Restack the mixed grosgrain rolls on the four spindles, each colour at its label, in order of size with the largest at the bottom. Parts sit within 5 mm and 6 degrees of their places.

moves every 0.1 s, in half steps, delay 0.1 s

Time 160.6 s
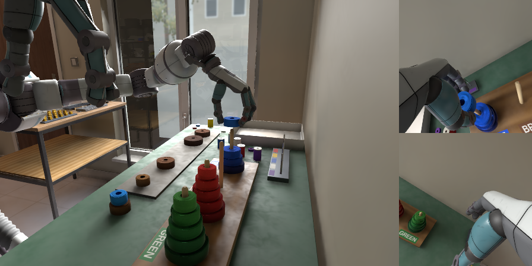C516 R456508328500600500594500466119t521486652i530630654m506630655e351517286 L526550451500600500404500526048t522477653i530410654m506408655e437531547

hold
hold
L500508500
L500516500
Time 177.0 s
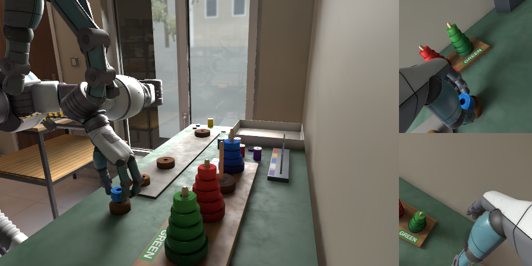C516 R456508328500600500594500466119t521486652i530630654m506630655e351518286 L448583401500600500412500547037t522472653i530415655m506414655e445538528

L575440549500494500500t500487497i500508498
L588448559500492500500t500488498i500507498e477476557
L595454565500492500500t500487497i500508498e475478558
L597456564500492500500e476480549
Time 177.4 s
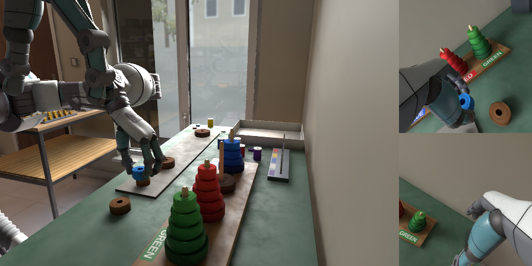C516 R456508328500600500594500466119t521486652i530630654m506630655e351518286 L465572412500600500410500543037t522472653i530416654m505414655e441534538

L597456562500492500500t500485497m501507498e478484545
L597456562500492498500t501483497i499509498
L597456562500492498500t501482496i499510497
L597458562500492498500
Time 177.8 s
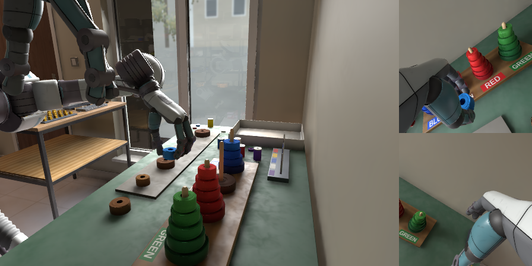C516 R456508328500600500594500466119t521486652i530630654m506630655e351518286 L484563424500600500408500538037t522472653i530416654m506414655e438531546

L597456564500492500500
L597456564500492500500e490484515
L595456563500492498500e493480509
L597458562500490498500e495484507
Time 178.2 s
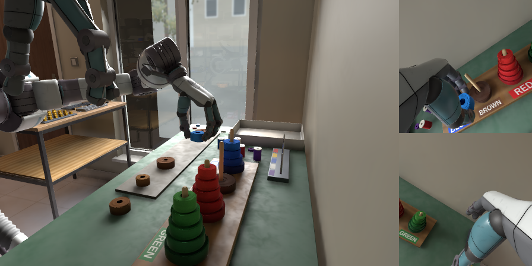C516 R456508328500600500594500466119t521486652i530630654m506630655e351517286 L504554437499600500406499533037t522472653i530416654m506414655e436528549

L597466564500492498500e498492502
L597474564500492498500e503494494
L581492554502492498500e502498498
L559504539
